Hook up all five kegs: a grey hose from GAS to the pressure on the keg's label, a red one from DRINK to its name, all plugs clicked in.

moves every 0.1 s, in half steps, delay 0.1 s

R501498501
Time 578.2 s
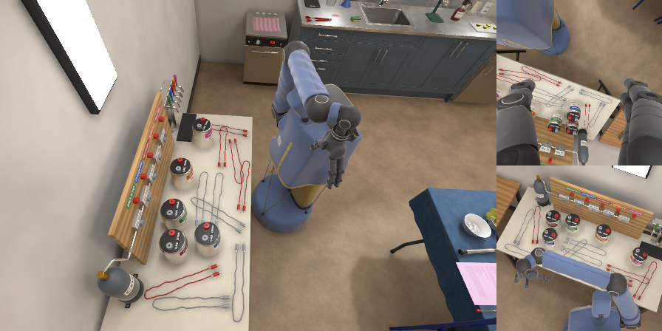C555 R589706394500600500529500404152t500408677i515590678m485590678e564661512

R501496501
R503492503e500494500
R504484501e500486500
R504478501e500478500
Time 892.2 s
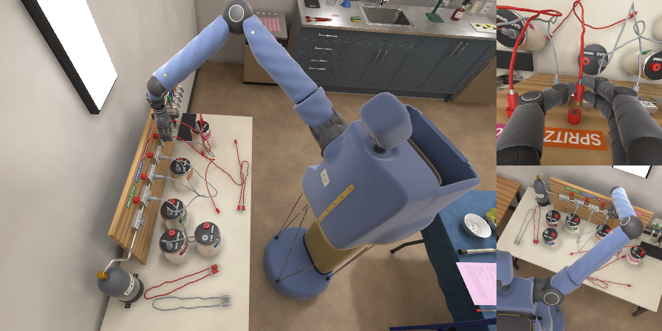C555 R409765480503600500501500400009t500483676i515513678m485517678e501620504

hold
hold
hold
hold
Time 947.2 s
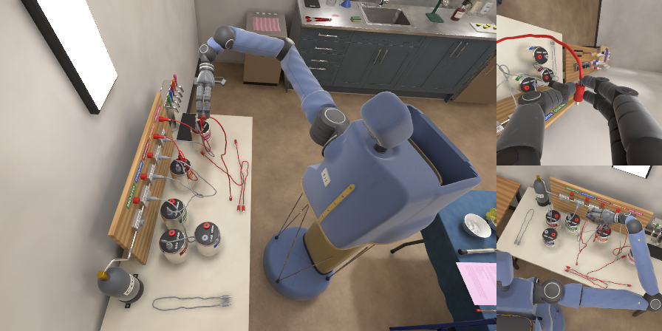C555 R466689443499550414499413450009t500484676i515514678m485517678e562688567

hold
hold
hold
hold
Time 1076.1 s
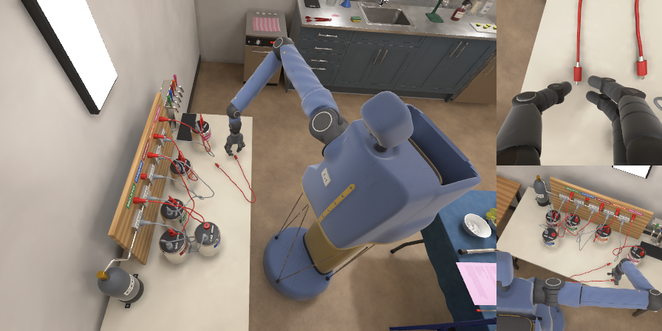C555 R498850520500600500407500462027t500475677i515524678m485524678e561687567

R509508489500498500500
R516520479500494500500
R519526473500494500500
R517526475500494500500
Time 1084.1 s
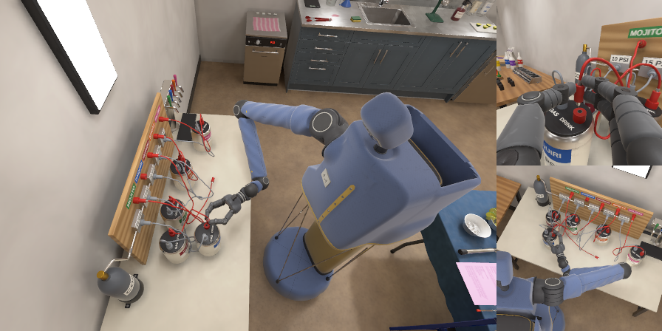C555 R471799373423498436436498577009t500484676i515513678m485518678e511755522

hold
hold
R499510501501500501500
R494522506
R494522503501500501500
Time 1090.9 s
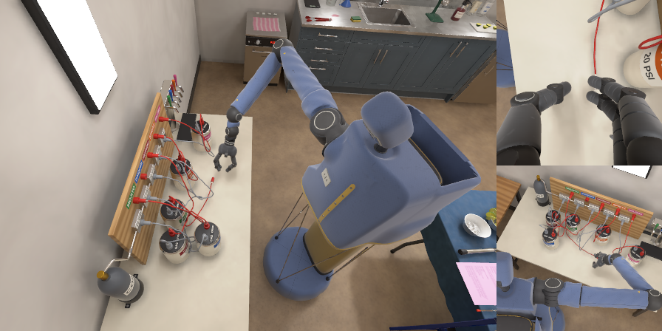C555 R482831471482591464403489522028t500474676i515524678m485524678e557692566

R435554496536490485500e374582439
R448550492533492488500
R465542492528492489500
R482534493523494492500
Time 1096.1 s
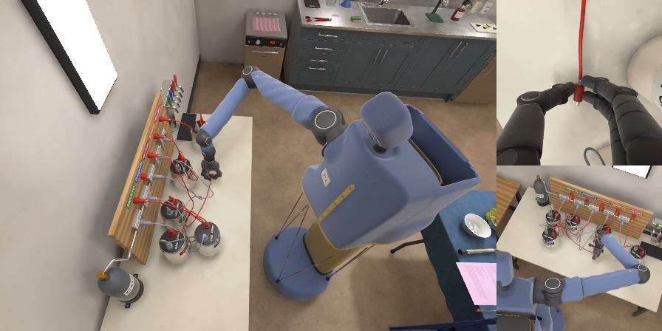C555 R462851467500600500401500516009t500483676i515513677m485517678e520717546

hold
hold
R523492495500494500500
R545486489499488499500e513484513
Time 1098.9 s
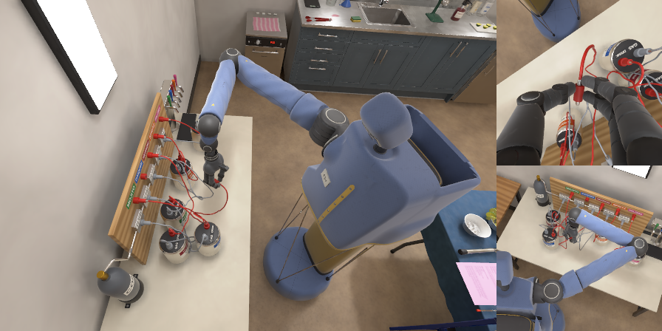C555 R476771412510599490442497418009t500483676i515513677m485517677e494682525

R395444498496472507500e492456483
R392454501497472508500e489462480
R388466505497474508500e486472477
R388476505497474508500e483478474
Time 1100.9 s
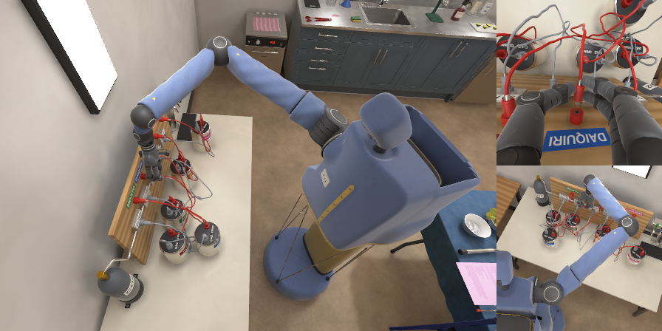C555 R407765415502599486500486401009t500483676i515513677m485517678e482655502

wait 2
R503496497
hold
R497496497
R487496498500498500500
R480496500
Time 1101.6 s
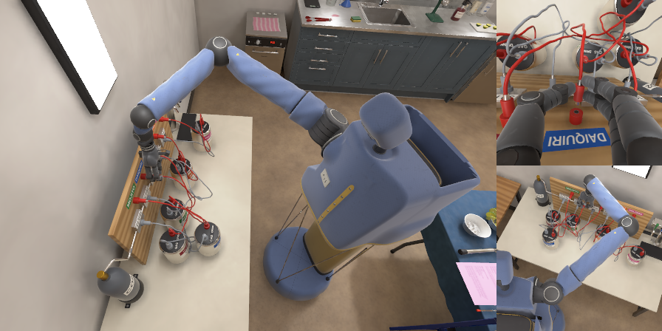C555 R406765415502599486500486401009t500483676i515513677m485517678e482655501

R482498498
R487500498
R493502498
R496504499
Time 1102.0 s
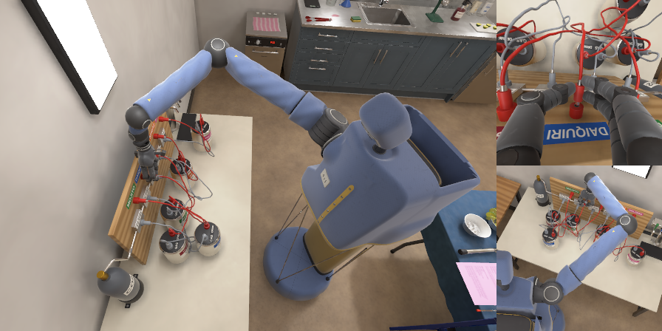C555 R402765415503599486501486401009t500483676i515513677m485517678e480655499

R497504497
R496502499
R496498499
R496496499
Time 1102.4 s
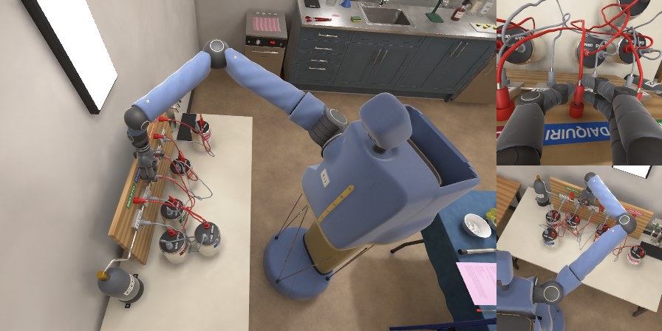C555 R401767415503599486501486401009t500483676i515513677m485517678e479656498

R496496499
R496496499
R496496499e495496489
Re496496490
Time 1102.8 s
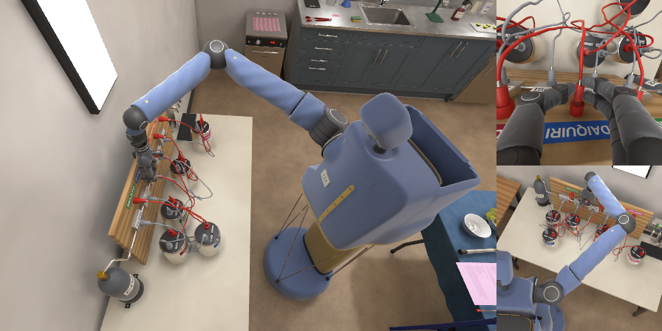C555 R400767415503599486501486401009t500483676i515513677m485517678e479656497

hold
R497496497
hold
R494496497
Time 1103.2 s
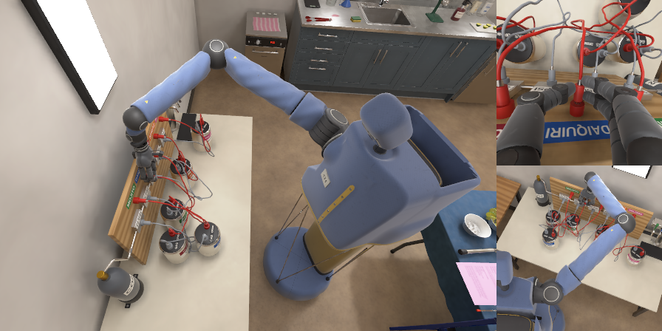C555 R400767415503599486501486401009t500483676i515513677m485517678e479655496

R487496498
R482496498
R476496498
R476496498
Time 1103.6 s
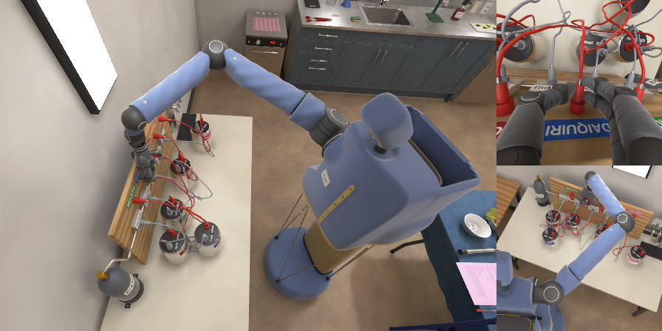C555 R398767415503599486501486401009t500483676i515513677m485517678e478655495

R482498498
hold
hold
R497496497
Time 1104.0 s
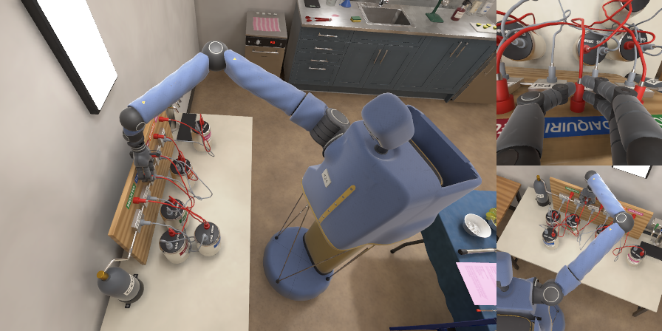C555 R397767415504599486501486401009t500483676i515513677m485517678e477655494

R509496497
R511496497
hold
hold
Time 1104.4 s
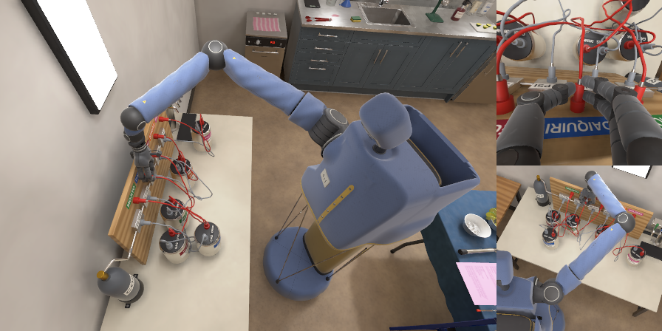C555 R397767415503599486501486401009t500483676i515512677m485517678e478655495

R507496496t500523489m500481492
Rt500516493i500489495m500487495
R506496497t500502498i500502498m500499498
Rt500493501i500511501m500507501
Rt500491501i500512501m500507501
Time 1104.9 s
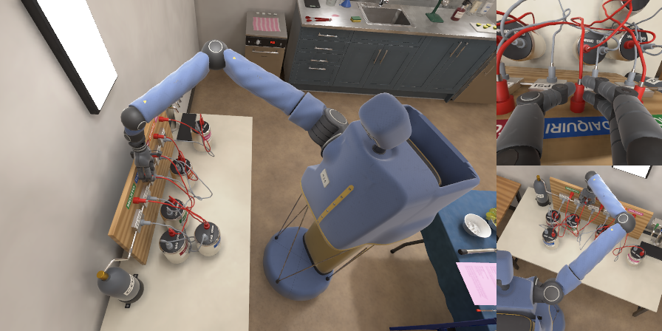C555 R397767415502599486501486401012t500482675i515514677m485518677e479655496

Rt500491502m500507501
Rt500496500i500504500m500503500
Ri500501500
Rt500501500
hold
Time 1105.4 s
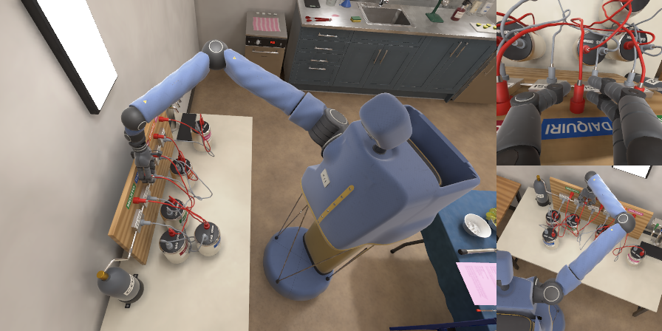C555 R398767415503599486501486401028t500474676i515524678m485524678e479655496

R501496499
R504488499
R510480499
R513468502
R514462503
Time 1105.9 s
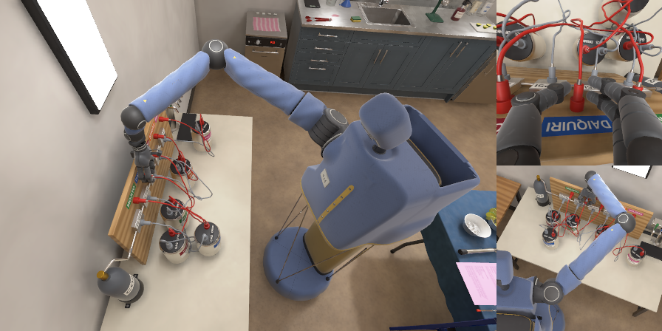C555 R398765415503599486501486401028t500474677i515524678m485524678e479655496

R510472502
R506488500
hold
hold
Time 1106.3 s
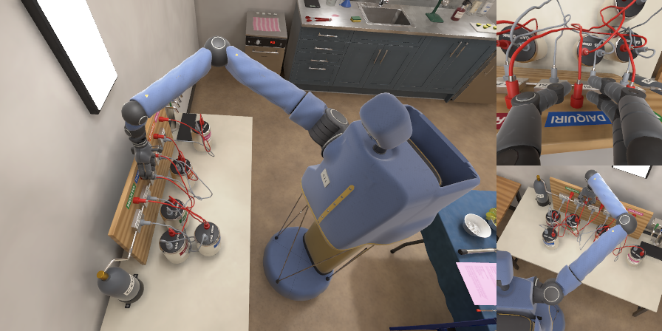C555 R400760416502599486501486401028t500474677i515524678m485524678e481653498

R521486502499500501500t500492500i500508500m500508500
R542474504497500506500t500490500i500510500m500510500e523496539
R566464508496500507500e540494561
R580460511493500507500i500504500e550500574
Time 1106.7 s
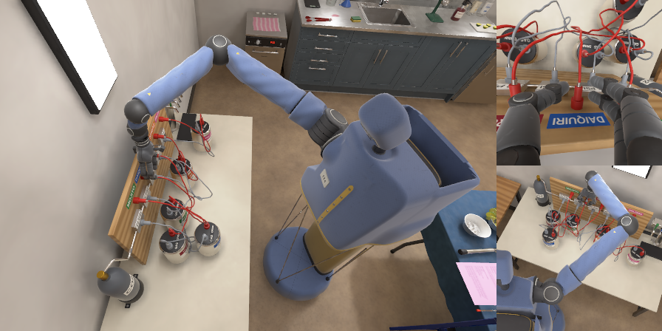C555 R403759416501599485501485401039t500468677i515530678m485530678e483652502

R597458514490500507500e562512590
R607458519490500507500e571518596
R614458520491502508500e576526596
R616460519491502508500e579528590
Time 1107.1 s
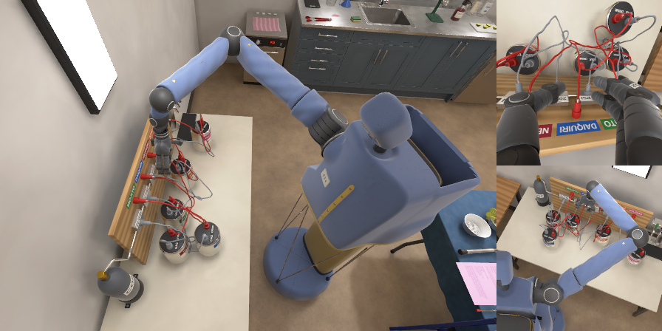C555 R422750420495598479502479402047t500464677i515534678m485534678e497653521

R616460519490500507500e583534589
R613462519490500507500e584540583
R606464520491500506500e579542573
R594468517491500506500
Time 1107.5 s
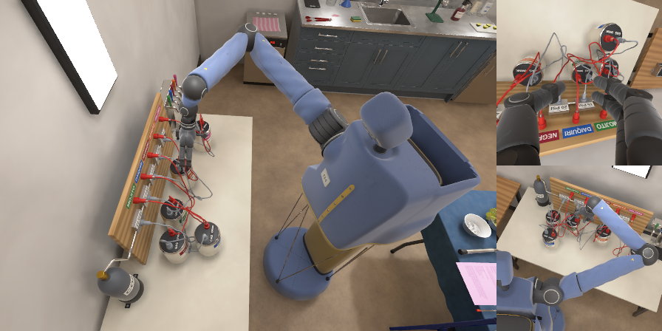C555 R446742424487595473503473404047t500464677i515534678m485534678e514659540

R582472513493500504500
R571478512494500503500
R556480509497500503500
R544484508499500501500
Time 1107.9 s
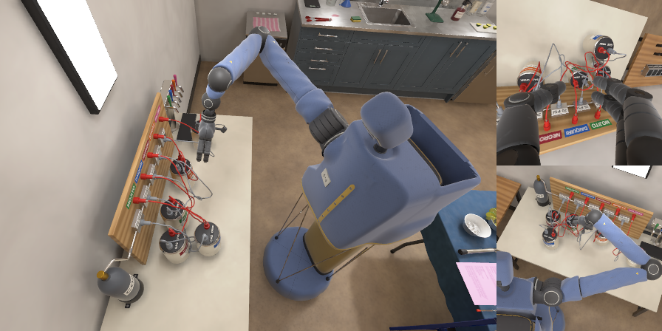C555 R464737428482593468504468405047t500464677i515534678m485534678e528668551

R525490503
R510496499
hold
R503496497500500500500
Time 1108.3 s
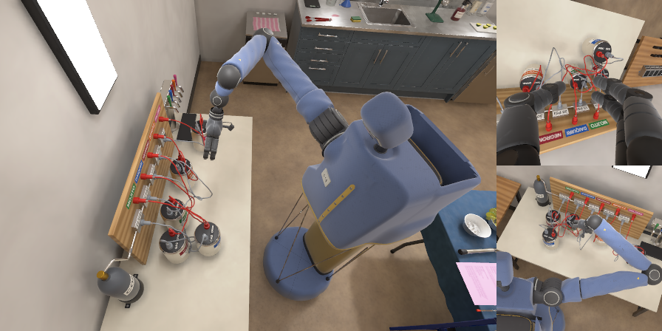C555 R469735429481593467504467406047t500464677i515534678m485534678e531670553

hold
R504496499
hold
hold
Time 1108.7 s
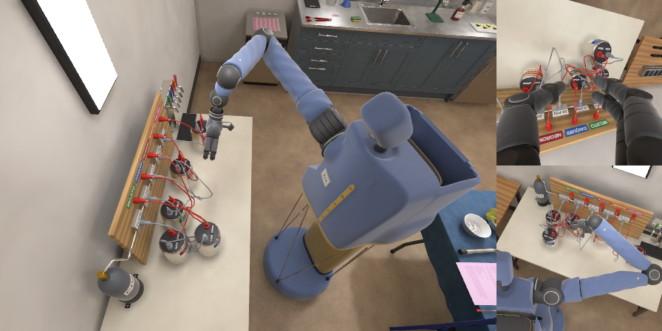C555 R469735429481593467504467406047t500464677i515534678m485534678e532670554

hold
hold
hold
hold
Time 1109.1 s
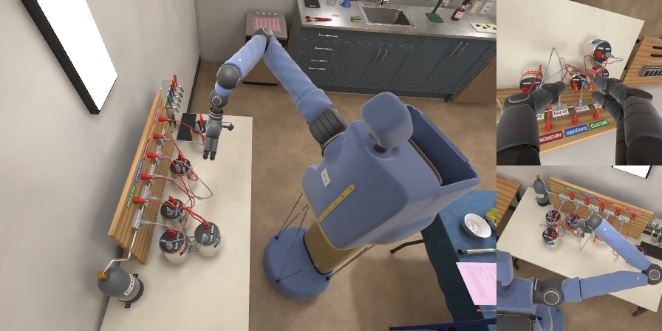C555 R469735429482593467504467406047t500464677i515534678m485534678e531670553

hold
hold
hold
hold
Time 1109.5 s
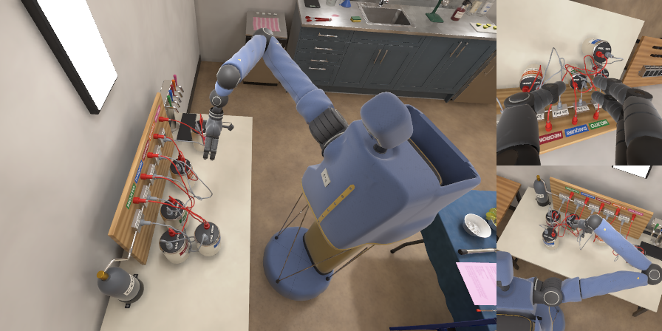C555 R469735429482593467504467406047t500464677i515534678m485534678e531670553

done
